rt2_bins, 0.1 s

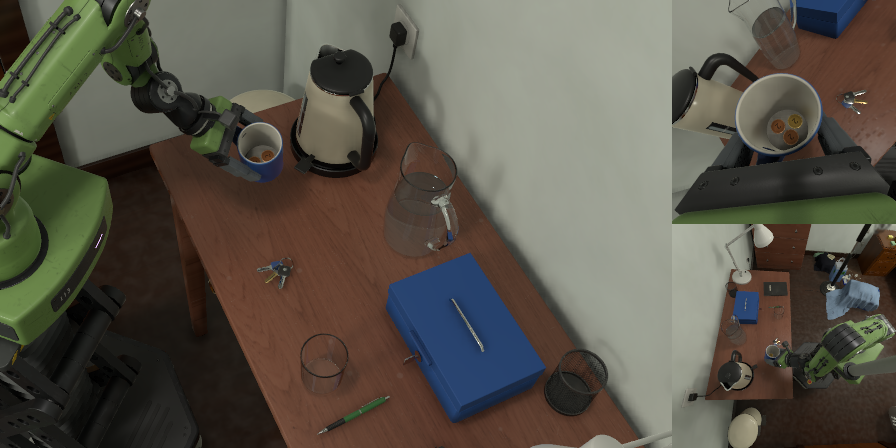R 293 377 185, 68 27 -68, 10 -95 -28, 79. Camera 658 -543 1409, -13 56 -82, 94 32 7

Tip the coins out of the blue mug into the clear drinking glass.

0 143 116 130 138 129 119 65
